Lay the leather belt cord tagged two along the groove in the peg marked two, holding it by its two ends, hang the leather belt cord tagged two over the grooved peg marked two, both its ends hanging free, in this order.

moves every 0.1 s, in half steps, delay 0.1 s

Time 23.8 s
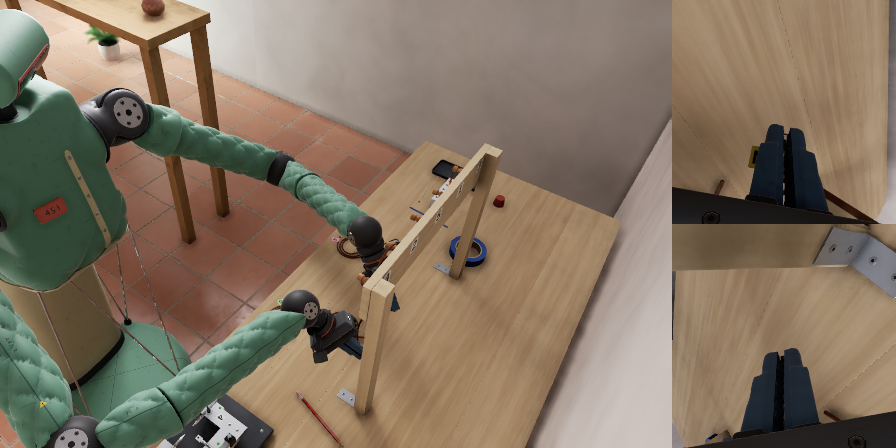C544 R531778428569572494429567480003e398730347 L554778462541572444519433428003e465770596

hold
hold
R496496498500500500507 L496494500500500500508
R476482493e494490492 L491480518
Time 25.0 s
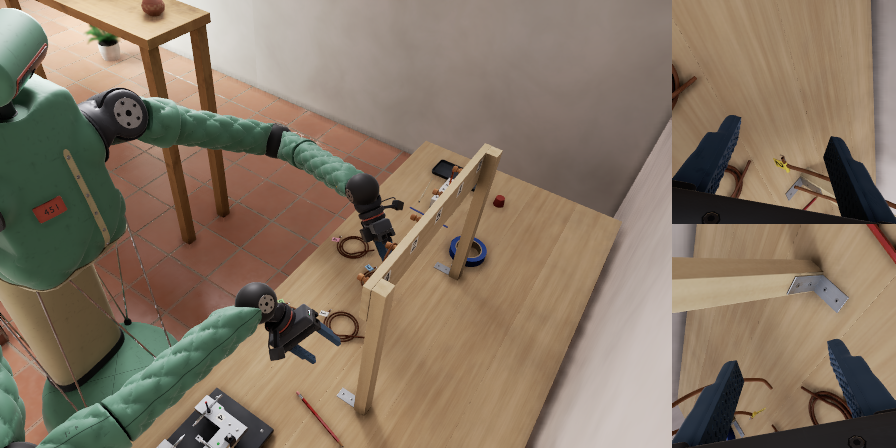C544 R509762419569572495429567479066e383721331 L552762485541572444520433428065e461757616

hold
hold
hold
hold
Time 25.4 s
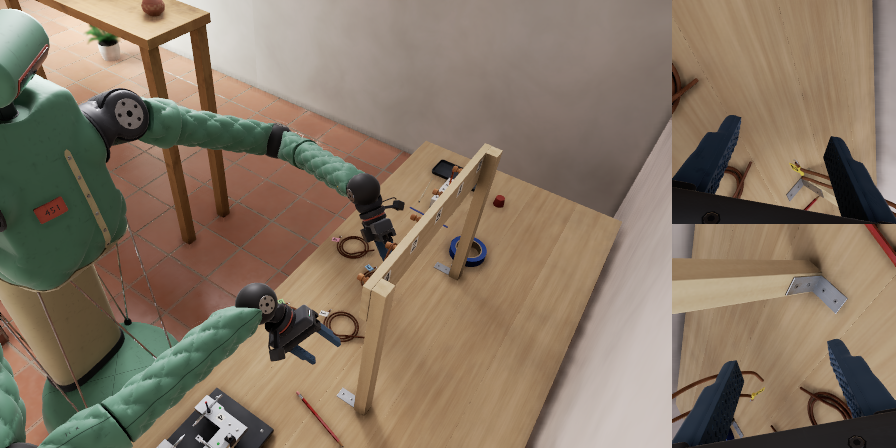C544 R509762419569572495429567479066e383721331 L552762485540572444520433428065e461757616

hold
hold
hold
hold
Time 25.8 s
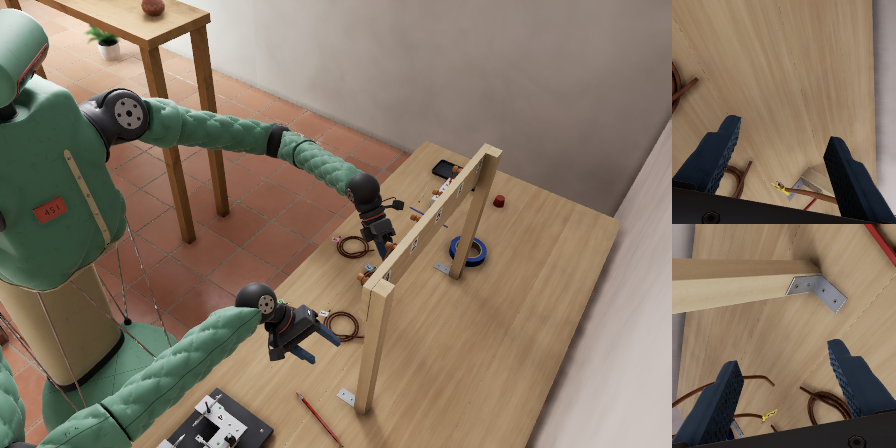C544 R509762419569572495429567479066e383721331 L552762485540572444520433428065e461757616

hold
hold
hold
hold
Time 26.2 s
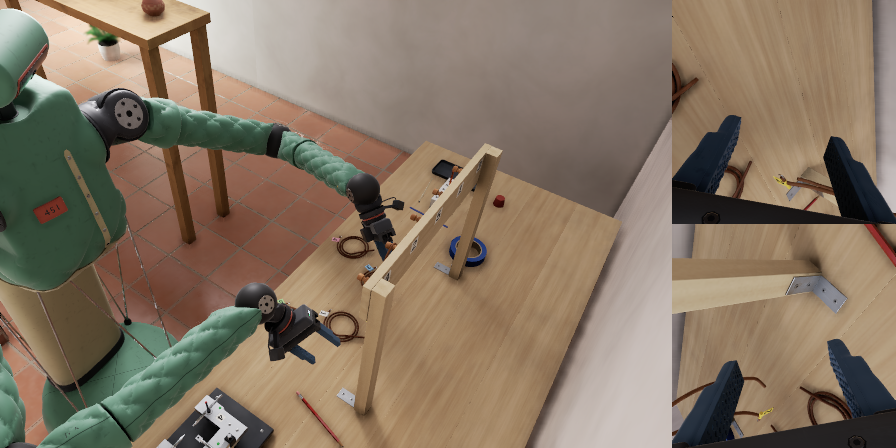C544 R509762419569572495429567479066e383721331 L552762485541572444520433428065e461757616

hold
hold
hold
hold
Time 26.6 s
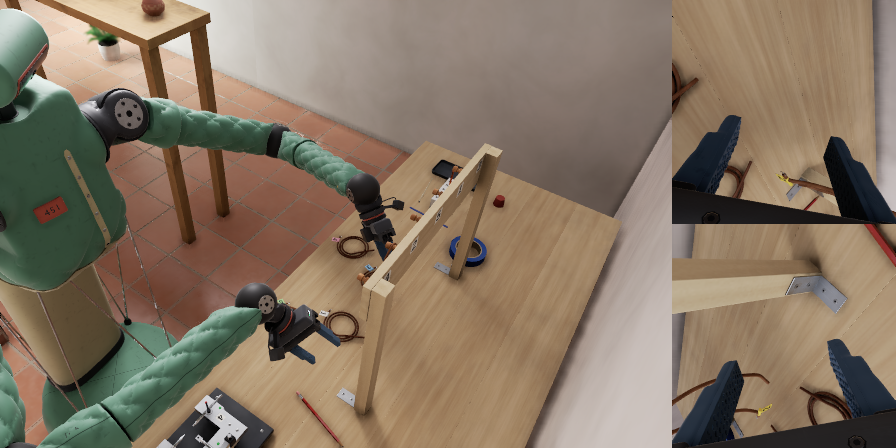C544 R509762419569572495429567479066e383721331 L552762485541572444520433428065e461757616

hold
hold
hold
hold
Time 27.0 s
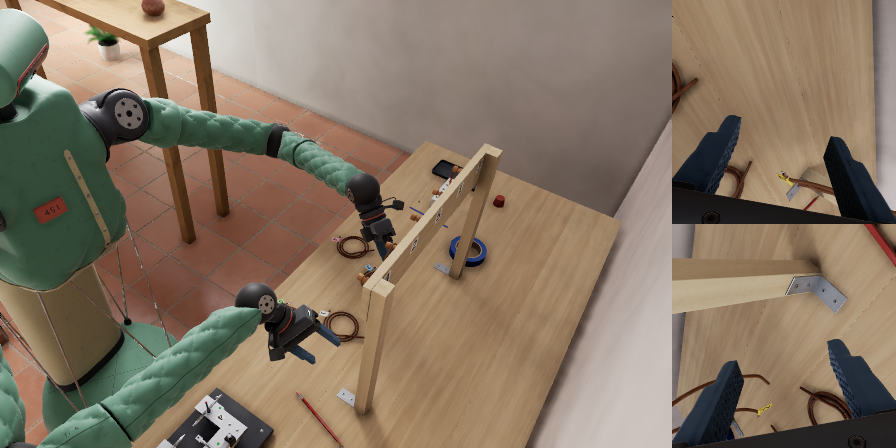C544 R509762419569572495429567479066e383721331 L552762485541572444520433428065e461757616

done
